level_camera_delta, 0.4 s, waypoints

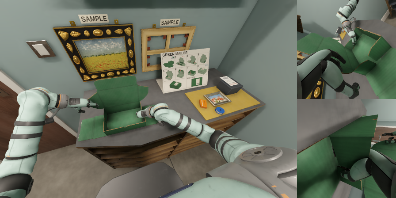R -32 542 371, -7 72 69, -98 9 -19, 0, tips 10 34 104, 18 44 105, 4 44 105. L -299 437 317, 9 96 28, -94 17 -30, 41, tips 13 -3 98, 13 -76 100, 5 -36 63. Base. Head -18 44. Camera 564, 2 74 67, 100 -2 0

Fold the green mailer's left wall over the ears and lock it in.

R500515500499500499500t506517492i498490496m500494497 L456507556500500500500t500500499i500500500m500500500 B500500500
